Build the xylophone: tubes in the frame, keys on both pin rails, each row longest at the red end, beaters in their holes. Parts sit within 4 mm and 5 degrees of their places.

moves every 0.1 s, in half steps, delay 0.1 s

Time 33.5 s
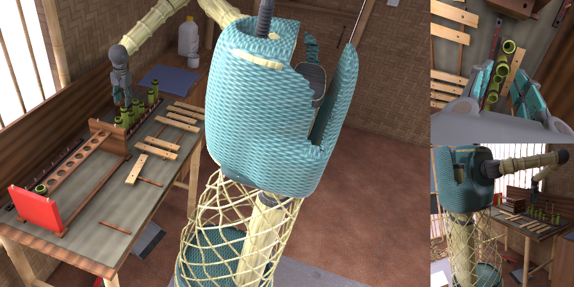C539 R411719589501600501406501534047e485605663

R500502497
hold
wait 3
R501500498
hold
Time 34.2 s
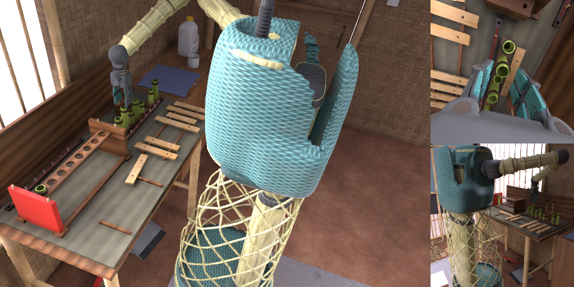C539 R411719589501600501406501534047e485605663

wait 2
R500512500
R499522502
R499528502
R499530502
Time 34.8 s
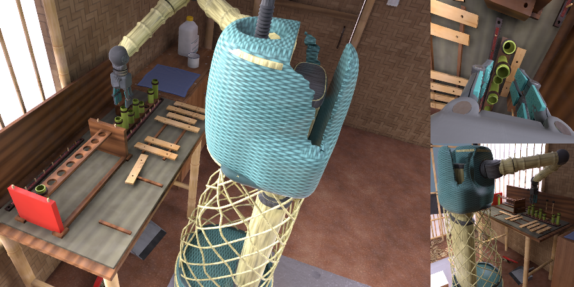C539 R411721589501600501406501534047e485606663

R500530503
R502526501
R501516498
R500508497500500500478
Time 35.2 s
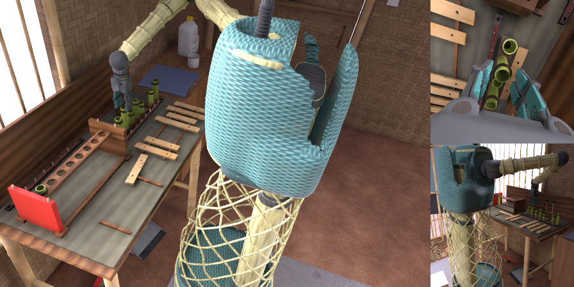C539 R411727590501600501406501534047e483608663

hold
hold
hold
R500500500
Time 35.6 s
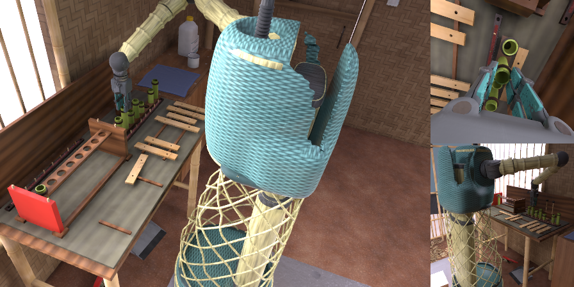C539 R411728590501600501406501534029e483609662

R500488500
R500472500500500500494
R501446498
R501424498
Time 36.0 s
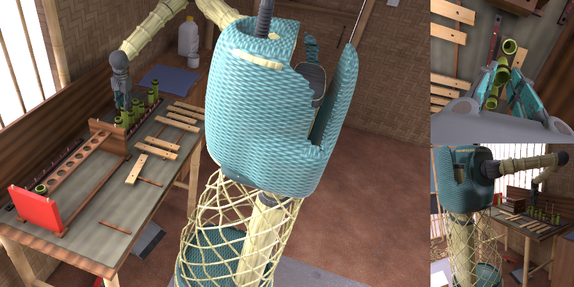C539 R411725590501600501406501534029e484607663

R500400497e531452509
R499388492e531448506
R494390478e516446495
R489402461
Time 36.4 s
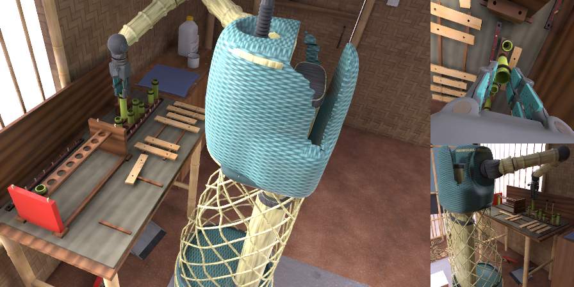C539 R411704589501600500406501534029e490598664

R483414441
R478426424
R472440405
R468452391
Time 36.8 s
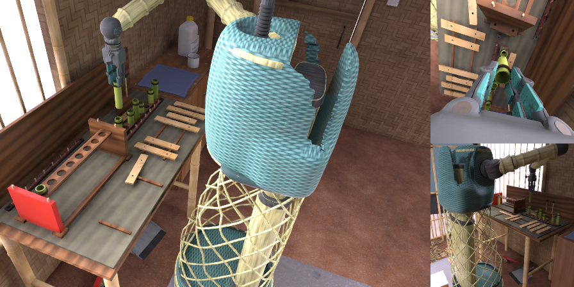C539 R408685578501600501406501534029e486587658

R465464385
R462474382e426478422
R464482381e427484418
R463488378e428488414
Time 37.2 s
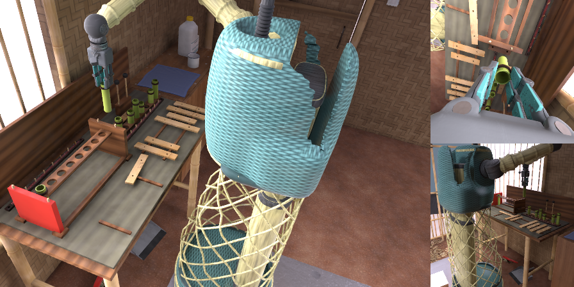C539 R400676554502600501406501534029e470580642

R463492378
R463496378
R463496378
R465494379
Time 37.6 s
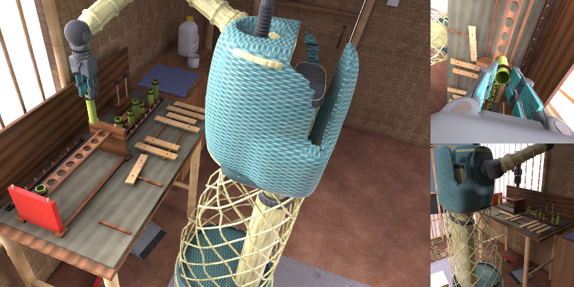C539 R392673527502600501406501534029e454579622

R464494381
R464494381
R464496381
R462498379
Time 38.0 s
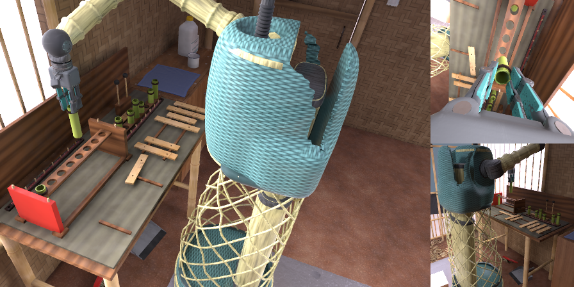C539 R384671498502600501406501534029e440580593

R462504379
R464512381
R468526394
R472540412
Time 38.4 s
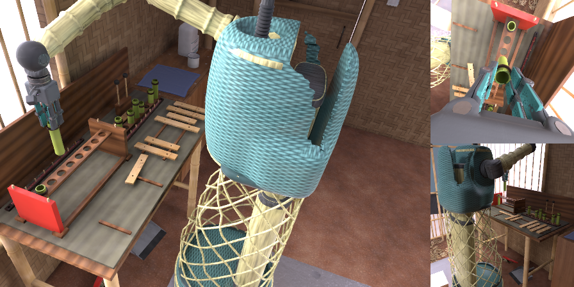C539 R377672475502600501406501534029e434584575

R480550444
R488552470
R493540489
R498526499
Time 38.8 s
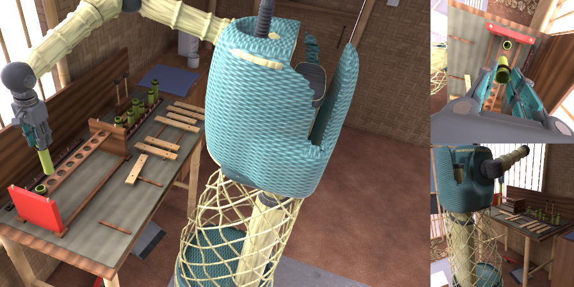C539 R372681461501600501406501534029e430592561

R500514500
hold
hold
hold
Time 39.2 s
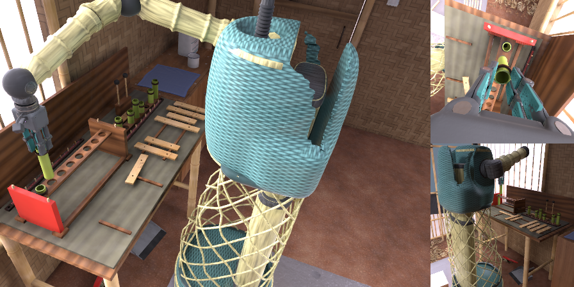C539 R372685461501600501406500534029e430594560

R500502503
R500502503
R499502504
hold
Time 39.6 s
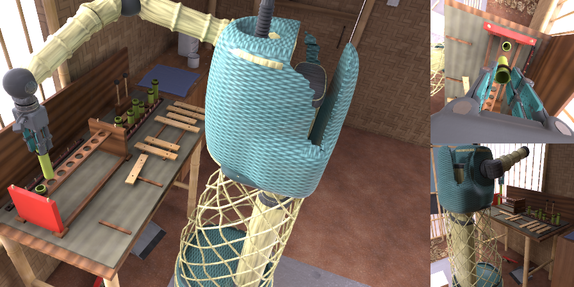C539 R372685461501600501406500534029e430594560

hold
hold
R502514501
R502528501
R503536500
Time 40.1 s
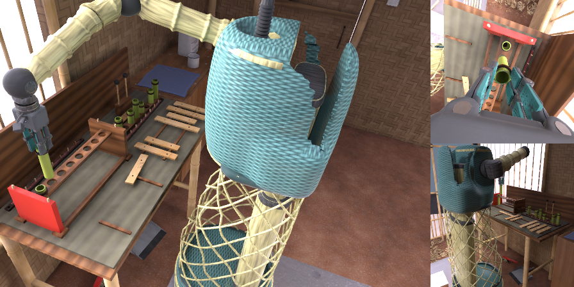C539 R372686462501600501406500534029e429594561

R503536500
R503530500
R500524500
R500528500
